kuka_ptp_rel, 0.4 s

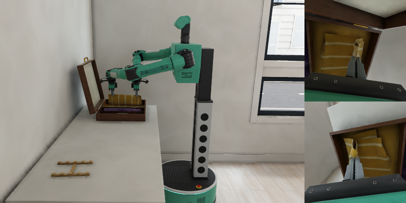R joints 84 27 -109 116 -104 92 -88, 445 -132 133, 0 -33 -94, 1 94 -33, 2. L joints 75 3 -90 64 86 -65 -122, 657 -129 135, 1 -34 -94, 0 -94 34, 2. Torso joints 769. Base. Camera 368 2210 686, -3 -97 -25, -100 2 2

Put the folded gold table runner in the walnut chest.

R: PTP_REL {A1 -2.16, A2 -5.06, A3 -0.98, A4 -4.19, A5 -0.67, A6 0.67, A7 1.65}
R: GRIP(4.8)
L: PTP_REL {A1 -2.55, A2 3.52, A3 0.56, A4 1.95, A5 -0.39, A6 2.55, A7 -2.25}
L: GRIP(0.0)
